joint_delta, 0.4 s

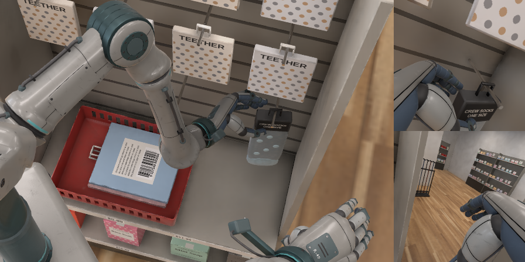R joints 152 87 63 143 53 80 -128, 450 -175 708, 38 31 -87, 93 -15 35, 93, tips 15 -10 122, 21 103 119, 4 105 123, -13 105 119, -28 102 98. L joints 111 12 15 110 -18 86 23, 610 156 379, 77 -45 -45, -56 -82 -13, 54, tips 15 -13 122, 21 -82 123, 4 -82 123, -12 -83 120, -28 -84 106. Torso joints 748. Camera 88 -342 1664, 26 37 -89, 85 -53 3

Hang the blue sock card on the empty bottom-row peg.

R500501500501500500499500 L472414493579494753480502t500500500i500498500m500499500r500499500l500498500
